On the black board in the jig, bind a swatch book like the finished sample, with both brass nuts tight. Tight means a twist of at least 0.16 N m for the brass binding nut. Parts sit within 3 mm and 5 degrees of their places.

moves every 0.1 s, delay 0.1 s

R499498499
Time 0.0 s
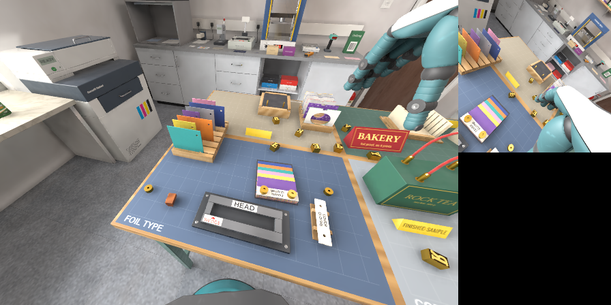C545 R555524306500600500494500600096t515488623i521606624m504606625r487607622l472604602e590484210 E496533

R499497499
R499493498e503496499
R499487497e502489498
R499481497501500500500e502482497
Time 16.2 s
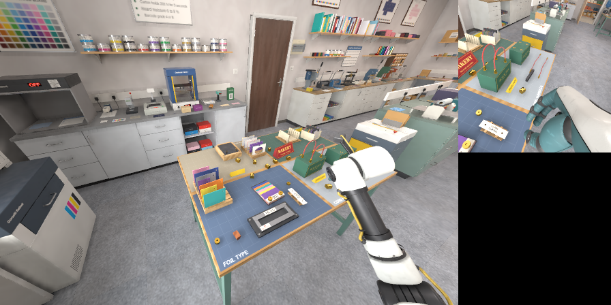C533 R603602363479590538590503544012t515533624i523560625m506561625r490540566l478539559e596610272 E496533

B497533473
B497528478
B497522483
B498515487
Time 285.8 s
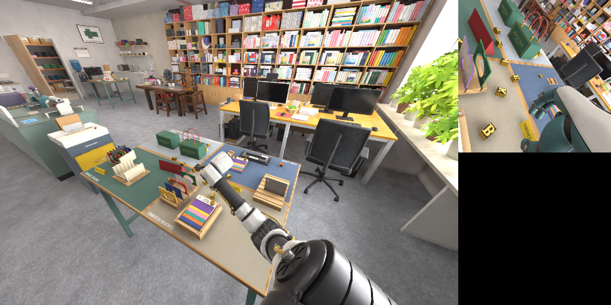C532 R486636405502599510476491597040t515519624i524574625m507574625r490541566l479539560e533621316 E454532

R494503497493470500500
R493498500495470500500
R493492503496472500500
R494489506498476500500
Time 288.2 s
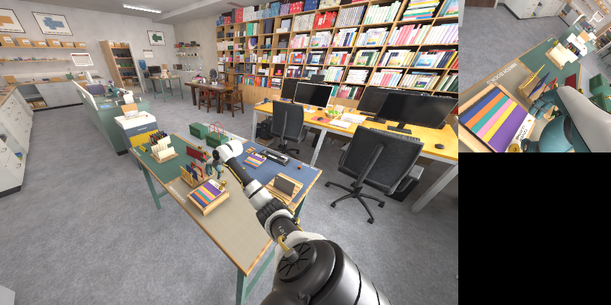C532 R481635407500600500419500558040t515519624i524574625m507574625r490541566l479539560e539609327 E454532

B482482500
B477478500
B473475499
B471473499
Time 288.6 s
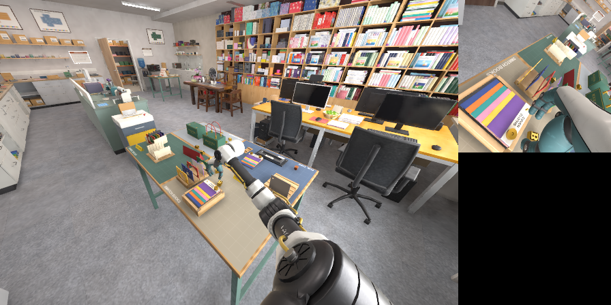C532 R482634407500600500419500558040t515519624i524574625m507574625r490541566l479539560e541609326 E454532

B471471500
B472471500
B472473500
B474475499
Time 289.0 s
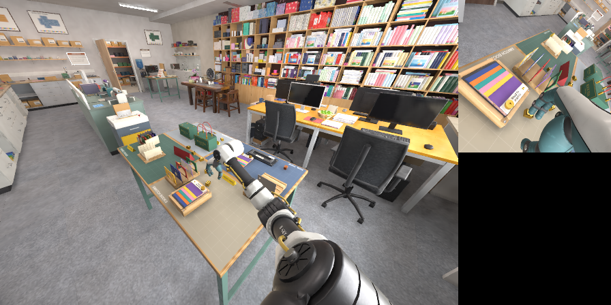C532 R481634407500600500419500558040t515519624i524574625m507574625r490541566l479539560e539609326 E454532

B477477499
B481481500
B486487500
B492492500
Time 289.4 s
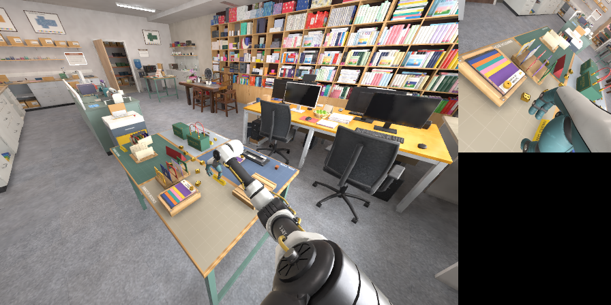C532 R481634407499600500419499558040t515519624i524574625m507574625r490541566l479539560e536609327 E454532

hold
B499499500
B499498500
B499496501
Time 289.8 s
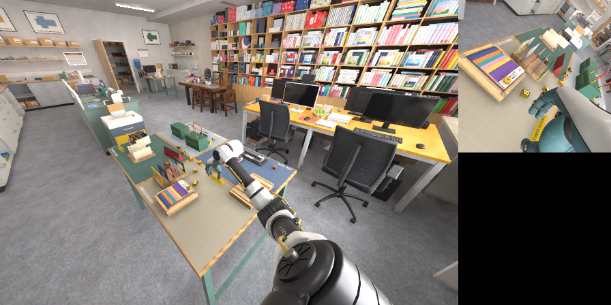C532 R481634406500600500419500558040t515519624i524574625m507574625r490541566l479539560e537609326 E454532

B499494502
B498492502
B497491502
B497489503
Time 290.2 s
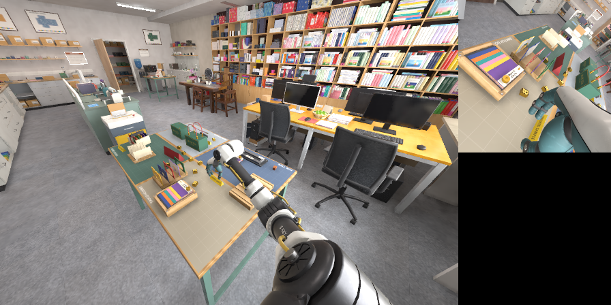C532 R481634407500600500419500558040t515519624i524574625m507574625r490541566l479539560e538609327 E454532

B497488503
B497486503
B496485504
B495483505
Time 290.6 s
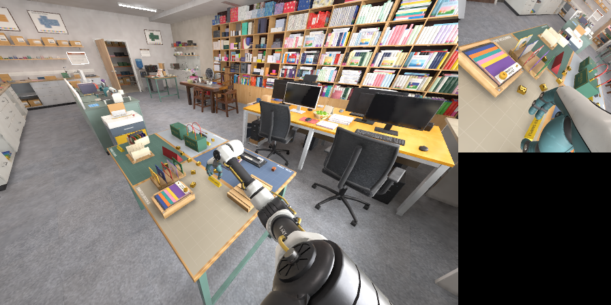C532 R481634407500600500419500558040t515519624i524574625m507574625r490541566l479539560e538609327 E454532

B495482505
B495480504
B495478505
B494477506
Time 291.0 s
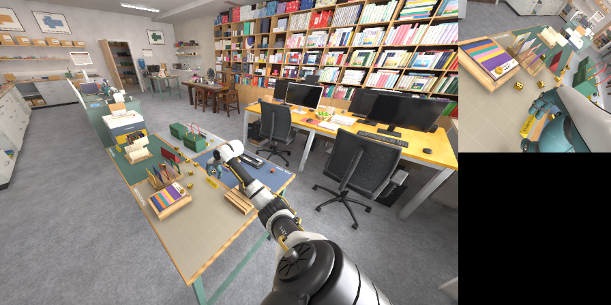C532 R481634407500600500419500558040t515519624i524574625m507574625r490541566l479539560e539609328 E454532

B494476506
B493474506
B493473507
B492472507
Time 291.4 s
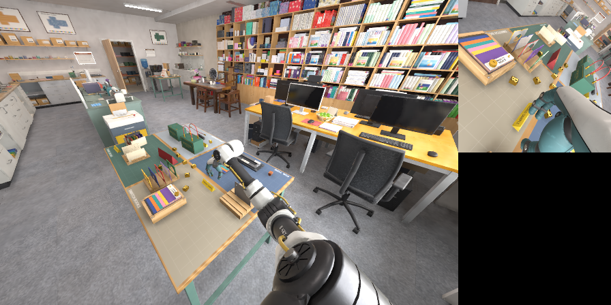C532 R481634407500600500419500558040t515519624i524574625m507574625r490541566l479539560e538609327 E454532

B492470507
B492469508
B492468508
B492466508
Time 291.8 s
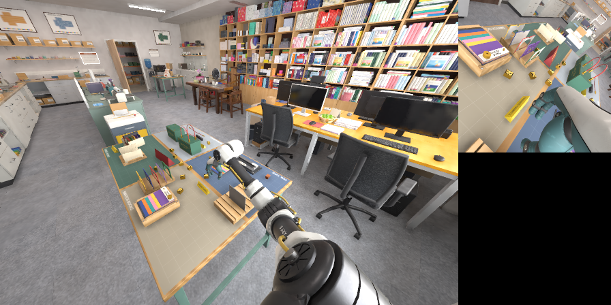C532 R481634407500600500419500558040t515519624i524574625m507574625r490541566l479539560e538609327 E454532

B491465509
R500498499 B491464509
B490463509
B490462509
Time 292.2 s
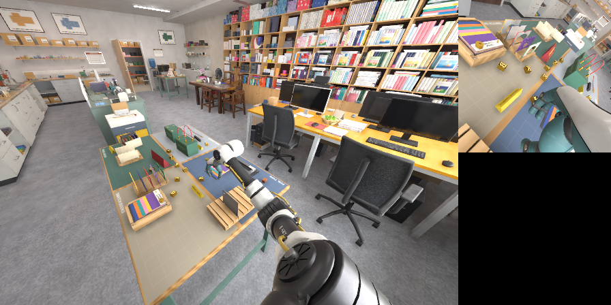C532 R481634407500600500419500558040t515519624i524574625m507574625r490541566l479539560e538609327 E454532

B490462510
B490460510
B490459510
B489458510
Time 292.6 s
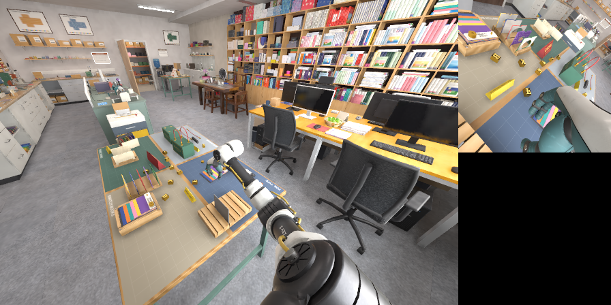C532 R481634407500600500419500558040t515519624i524574625m507574625r490541566l479539560e539609328 E454532

B489458511
B489457511
B489456511
B489456511
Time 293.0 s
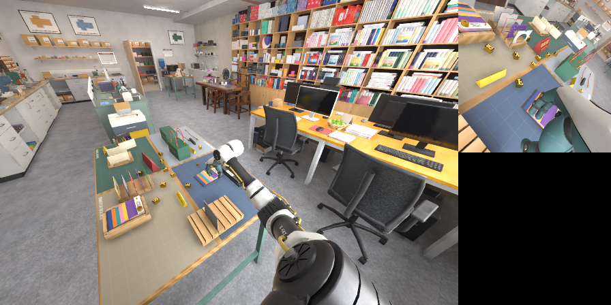C532 R481634407500600500419500558040t515519624i524574625m507574625r490541566l479539560e539609328 E454532

B489456511
B488455511
B488454511
B488454511
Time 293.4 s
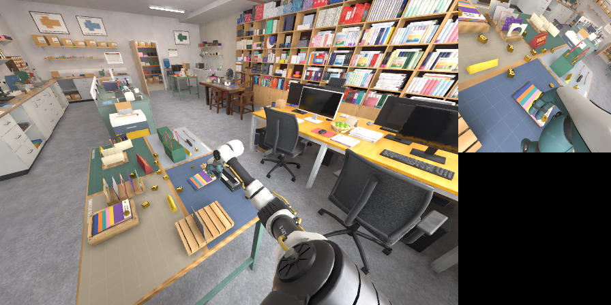C532 R481634407500600500419500558040t515519624i524574625m507574625r490541566l479539560e540609328 E454532

B488454512
B488453512
B489453511
B489453511
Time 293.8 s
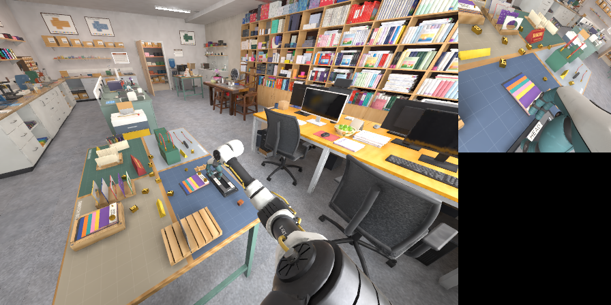C532 R481634407500600500419500558040t515519624i524574625m507574625r490541566l479539560e539609328 E454532

B488453512
B487453512
B488453512
B488453512
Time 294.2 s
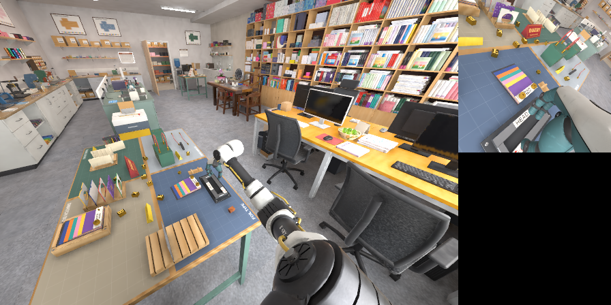C532 R481634407500600500419500558040t515519624i524574625m507574625r490541566l479539560e539609328 E454532

B488452512
B488453511
B488454511
B488454512
